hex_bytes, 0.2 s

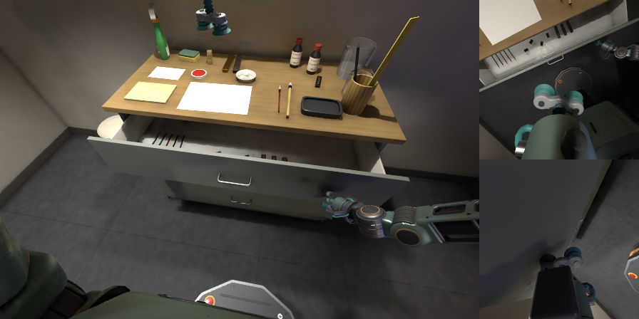R 311 657 351, -27 65 72, 22 76 -61, 40. L -48 135 410, 12 99 0, 68 -8 -73, 40. Camera 718, 0 78 63, 100 0 0

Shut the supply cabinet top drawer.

8E26ED96182988787A000801800800800800800000
